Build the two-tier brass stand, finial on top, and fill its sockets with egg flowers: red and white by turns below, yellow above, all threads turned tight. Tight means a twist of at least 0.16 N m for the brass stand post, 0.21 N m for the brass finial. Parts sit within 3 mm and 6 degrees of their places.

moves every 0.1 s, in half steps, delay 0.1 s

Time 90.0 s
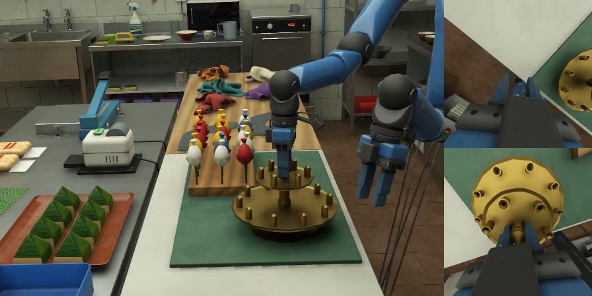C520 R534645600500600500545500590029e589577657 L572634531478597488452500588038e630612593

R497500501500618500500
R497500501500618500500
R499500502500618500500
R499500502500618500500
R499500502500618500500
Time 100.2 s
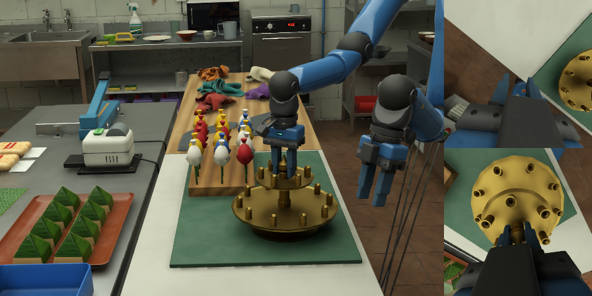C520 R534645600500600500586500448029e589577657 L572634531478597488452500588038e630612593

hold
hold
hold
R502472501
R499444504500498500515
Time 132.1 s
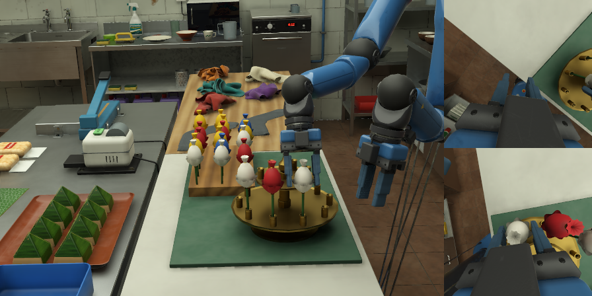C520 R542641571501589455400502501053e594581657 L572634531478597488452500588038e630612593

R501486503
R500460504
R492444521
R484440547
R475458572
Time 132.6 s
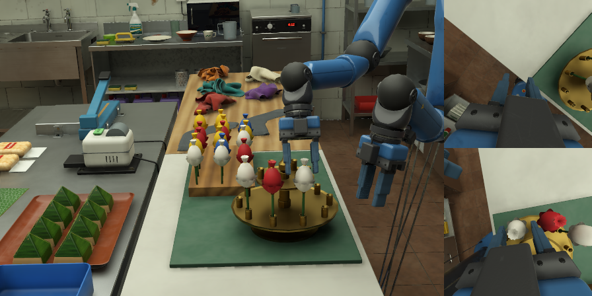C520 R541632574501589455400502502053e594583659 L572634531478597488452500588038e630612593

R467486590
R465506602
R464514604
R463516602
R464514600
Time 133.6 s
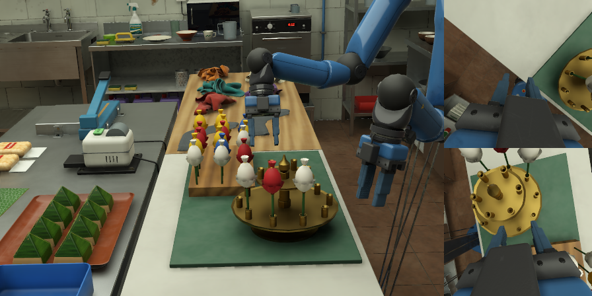C520 R521635630501589455400502501053e592597688 L572634531478597488452500588038e630612593

R461512601
R464510593
R467510586504500501500
R474508567
R483504545
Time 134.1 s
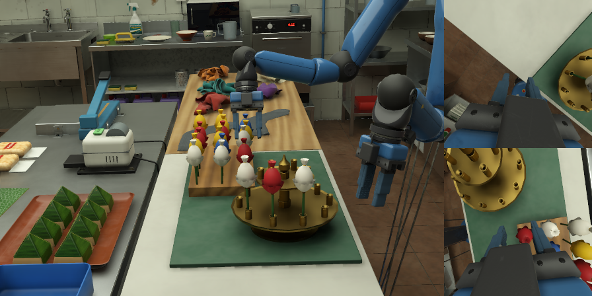C520 R512637653500590457400501502053e590597696 L572634531478597488452500588038e630612593

R491502524
hold
R500500500
hold
hold
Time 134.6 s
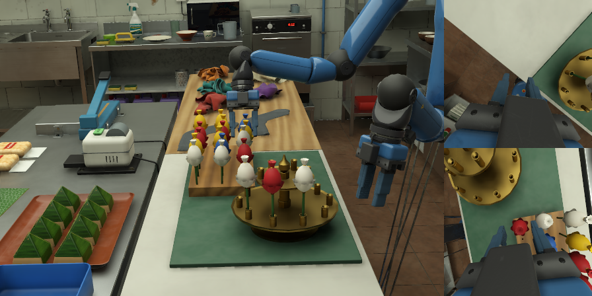C520 R510638658500591457400500502053e588596699 L572634531478597488452500588038e630612593

R502522501
R502544501
R500558500
R500562500
R500556500
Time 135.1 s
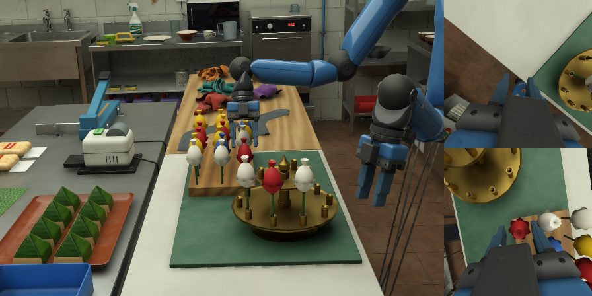C520 R511648658500591457400501501053e589597699 L572634531478597488452500588038e630612593

R500542500499500502489
R499522502
R501508503
hold
hold
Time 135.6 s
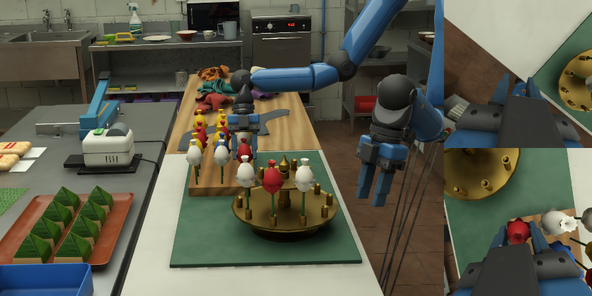C520 R510656658499590457400500501047e589597699 L572634531478597488452500588038e630612593

hold
R501500498501500498494
hold
R500500500500500500500
hold
hold
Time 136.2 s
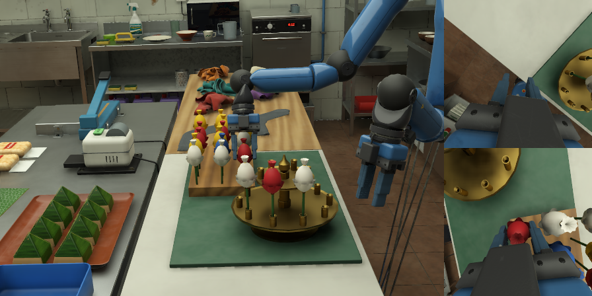C520 R511656658500590457400500501047e589597699 L572634531478597488452500588038e630612593

R499476502
R500446500499502502500
R502420494498500506500
R508406484497500507500
R523412462498498506500
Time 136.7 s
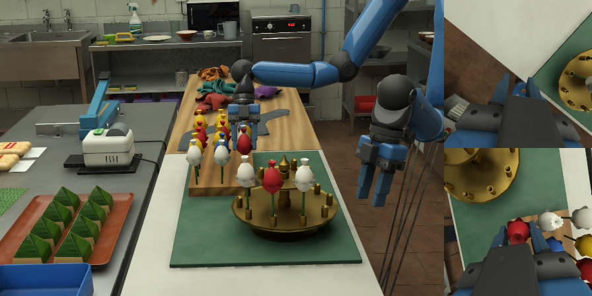C520 R511645657497590457400498502047e590598699 L572634531478597488452500588038e630612593

R536426439496496505500
R542440424496494505500
R547448417496494505500
R549454416496494505500
R549456416497492503500
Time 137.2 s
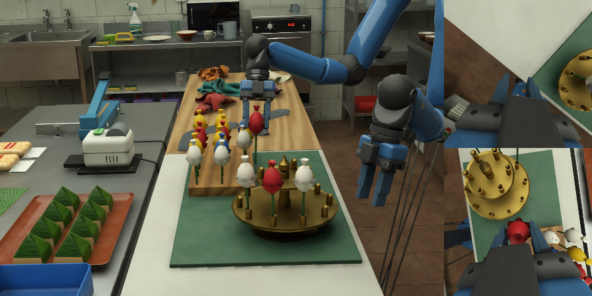C520 R520626641493589454400492499047e595600693 L572634531478597488452500588038e630612593

R549458416497488501500
R552462415500486500500
R554470414503484499500
R555472412503482499500
R557478413506478496500
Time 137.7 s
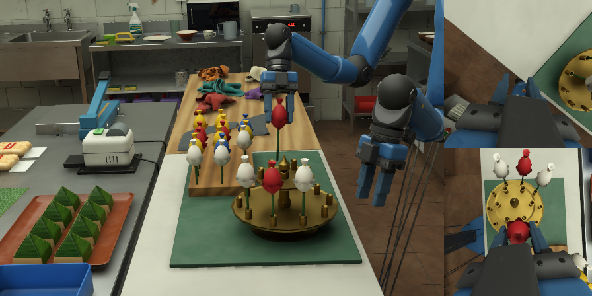C520 R534615618497588453401491488047e597598683 L572634531478597488452500588038e630612593

R557482413507474494500
R557488413508472495500
R559496413510472495500
R555518418510472495500
R549542429508476497500
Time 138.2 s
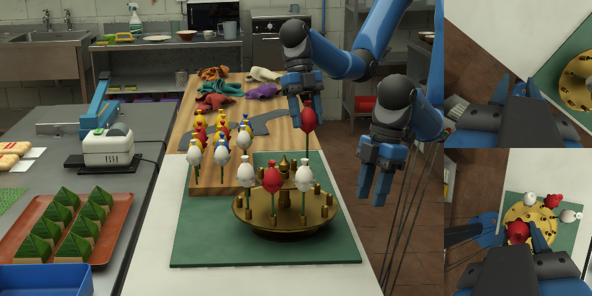C520 R550612593512592462407497464047e596590667 L572634531478597488452500588038e630612593

R534564451502484501500
R517576472499492502500
R506566490497496501500
R500544500497500503500
R497524503
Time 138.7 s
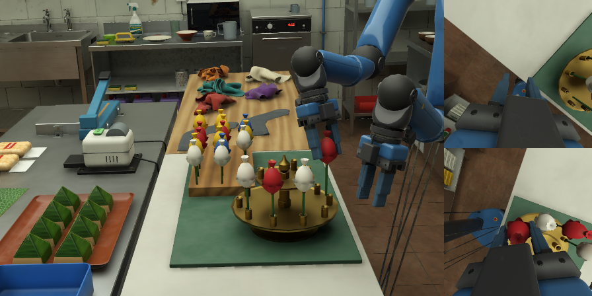C520 R558628581518593467413499451047e599587661 L572634531478597488452500588038e630612593

R499512502
hold
hold
hold
R499498502
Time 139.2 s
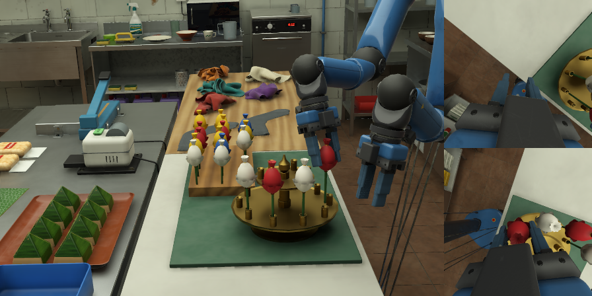C520 R558632581516593466413498452047e599588662 L572634531478597488452500588038e630612593

hold
hold
R500504500498500499500
R500508500496500500500
R499516502
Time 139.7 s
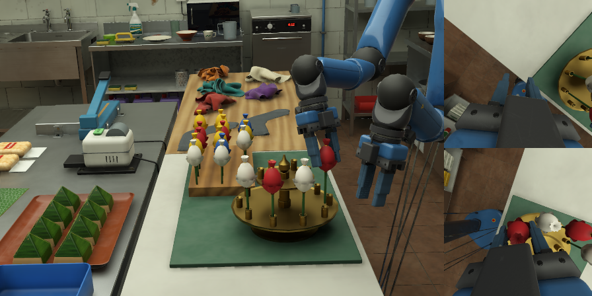C520 R558632581517592465413498452047e599588662 L572634531478597488452500588038e630612593

R499522502
R502528501
R502530501
R502526501
R500518500
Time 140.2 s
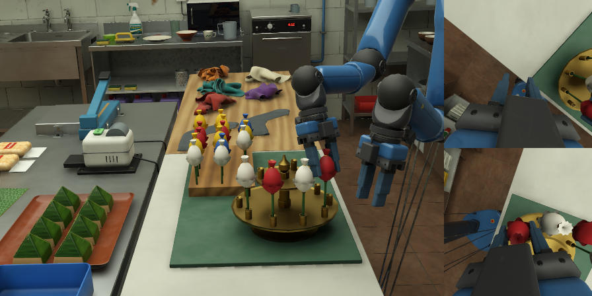C520 R558639581516592464413497452047e600590663 L572634531478597488452500588038e630612593

R500508500
hold
hold
R500500500500500500510
R500500500500500500507
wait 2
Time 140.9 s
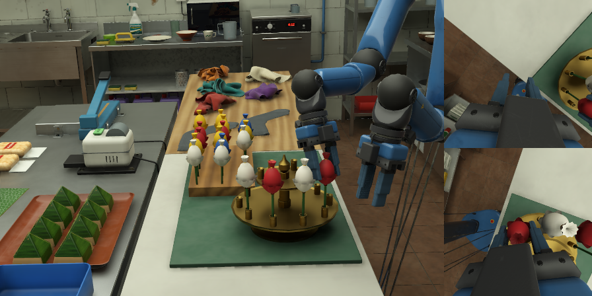C520 R558641581516592464413497452052e600590663 L572634531478597488452500588038e630612593

hold
hold
R499486502
R499464504
R488442515500502500500
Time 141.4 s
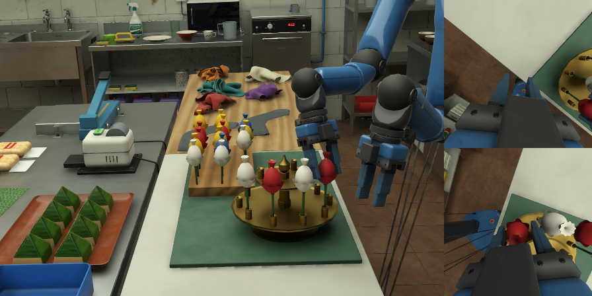C520 R558639581516592464413497452054e600590663 L572634531478597488452500588038e630612593

R473430532500506500500
R456442554500510500500
R441470570500512500500
R434492577503512499500
R431502579503514499500
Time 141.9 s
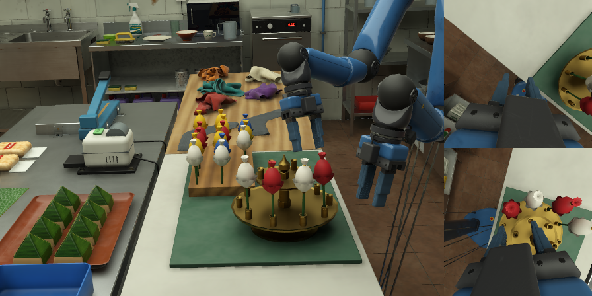C520 R547626594513592463409496459054e597591668 L572634531478597488452500588038e630612593

R432506581502514501500
R433506579502514501500
R433506579502514501500
R433508579502516501500
R433512579503518499500
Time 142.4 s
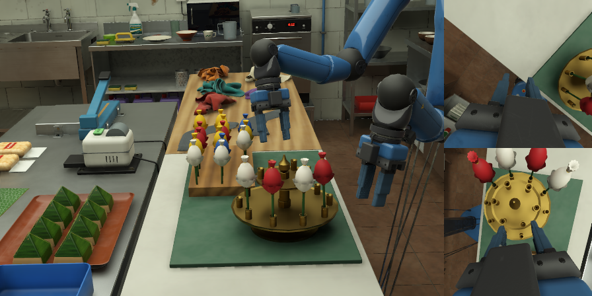C520 R528627616508593463404497472054e590592678 L572634531478597488452500588038e630612593

R431514579503520499500
R431516579502522501500
R433516579502524501500
R433518579503528499500
R433522579503530499500
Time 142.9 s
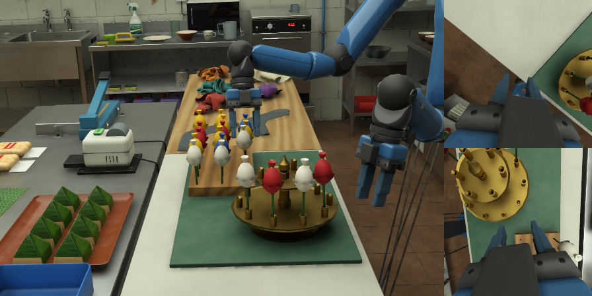C520 R509632638501593463400498492054e583590687 L572634531478597488452500588038e630612593

R435524574503530499500
R443522564503528499500
R458518548503522499500
R473512530502516501500
R487506517502508501500
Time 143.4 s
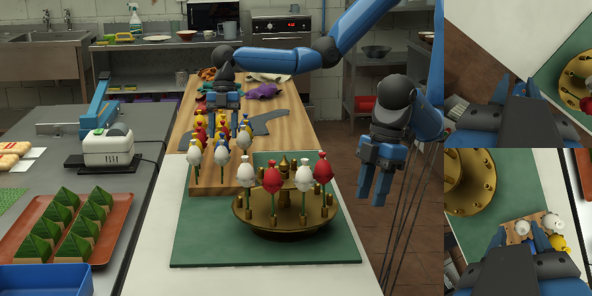C520 R494638655495594466401500517054e576585694 L572634531478597488452500588038e630612593

R495500507
hold
hold
hold
R501522498
R503544499
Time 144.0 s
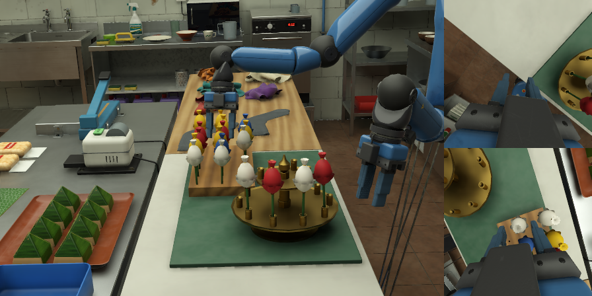C520 R493638657493594466402500519054e575584694 L572634531478597488452500588038e630612593

R503558499
R500562500
R500554500
R500540500500502500488
R500522500
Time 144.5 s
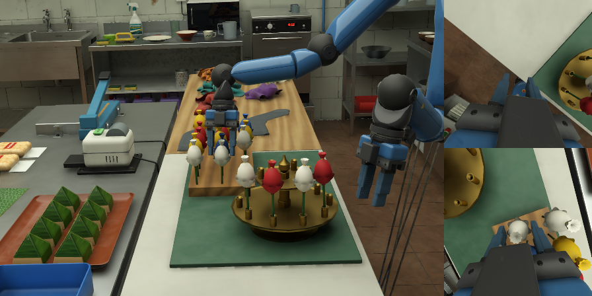C520 R493654656494594466402500519054e573582694 L572634531478597488452500588038e630612593

R500508500
hold
hold
hold
hold
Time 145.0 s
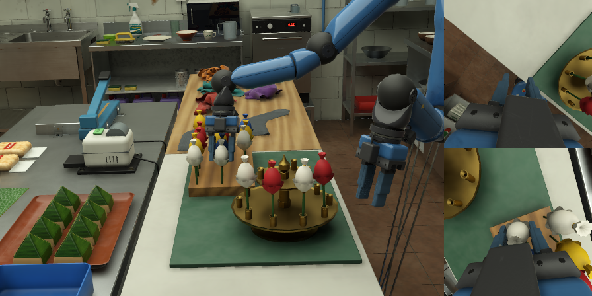C520 R493656656493594466402500519046e572582694 L572634531478597488452500588038e630612593

R500500500500500500495
hold
hold
R502474501
R504448500
R513426494
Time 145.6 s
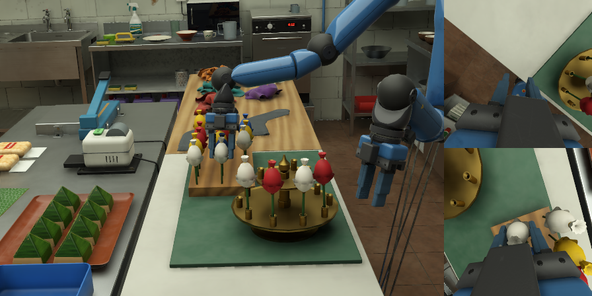C520 R493652656493594466402500520046e573583694 L572634531478597488452500588038e630612593

R527416487499498502500
R553430473
R575456460498498499500
R587476452499496497500
R590486449499496497500
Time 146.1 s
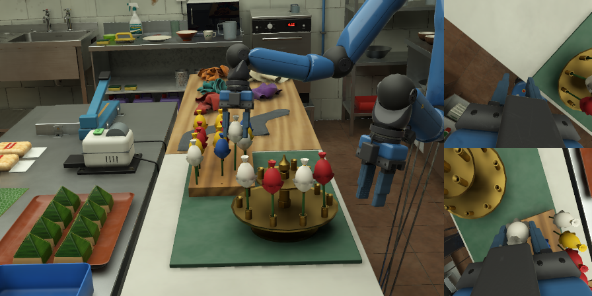C520 R509635648493594466402499518046e588595693 L572634531478597488452500588038e630612593

R590490444498494499500
R589490442498494499500
R586490439499492497500
R585490436499490497500
R582488431499488497500
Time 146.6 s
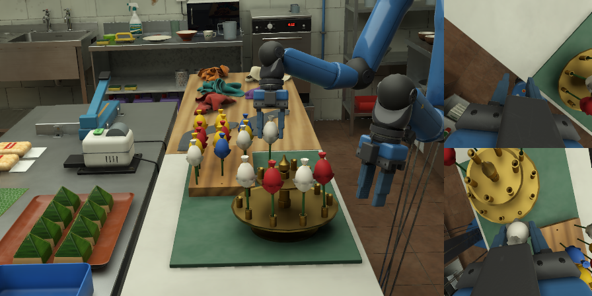C520 R530632634495594465401500512046e600601690 L572634531478597488452500588038e630612593

R577488427499486497500
R574490425499484497500
R571488422499482497500
R569488420499480497500
R565490420499480497500
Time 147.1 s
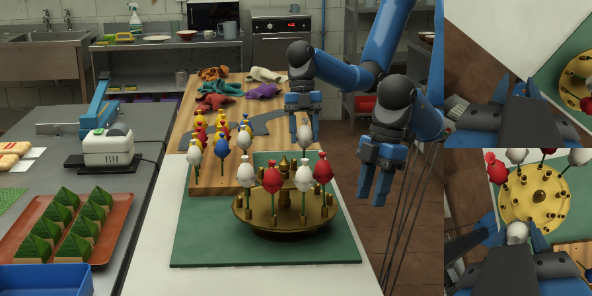C520 R551629614502593464400501498046e607603684 L572634531478597488452500588038e630612593

R557492430501482496500
R546494443501486498500
R529508464499492497500
R515520484499496497500
R504516495
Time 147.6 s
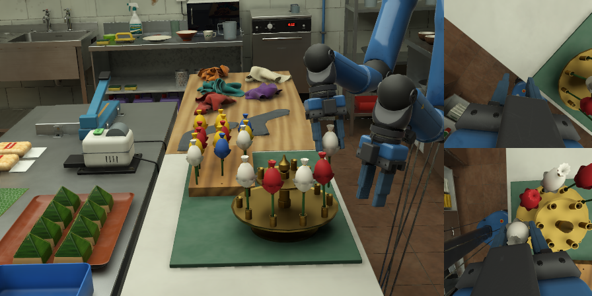C520 R563630598509594466401504485046e609600675 L572634531478597488452500588038e630612593

R500508500
hold
hold
hold
R500508500
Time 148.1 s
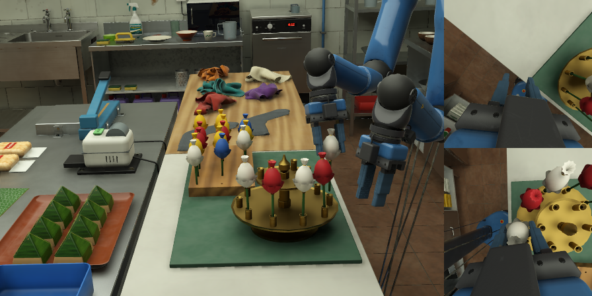C520 R564632598509593465401504485046e609600675 L572634531478597488452500588038e630612593

R502520501
R501530503
R499534502
R499532502
R500526500
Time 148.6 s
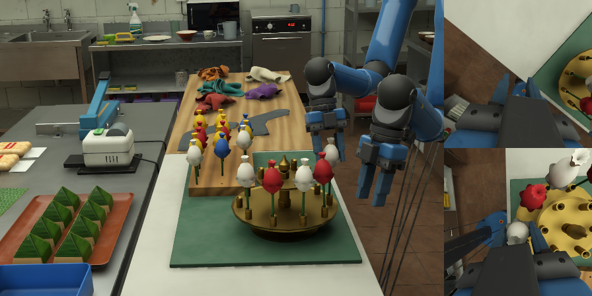C520 R564639598509593465401504485046e610602677 L572634531478597488452500588038e630612593

R500512500
hold
hold
R500500500500500500510
R500500500500500500508
hold
